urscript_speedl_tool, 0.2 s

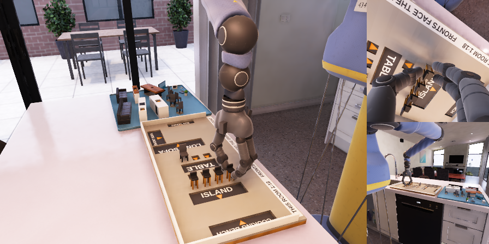R 123 457 618, 1 100 -6, 69 -5 -72, 20, tips 0 -22 177, 15 18 177, -15 22 178. Base. Camera 515, -1 45 89, 100 3 0

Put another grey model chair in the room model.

speedl(in_tool([0.005, -0.019, -0.101, 0.00, 0.00, 0.00]), a=5)
rq_move(221)
set_thumb([0.000, 0.000, 0.000])
set_index([0.000, 0.000, 0.000])
set_middle([0.000, -0.006, 0.000])
set_base([0.000, 0.000, 0.00])
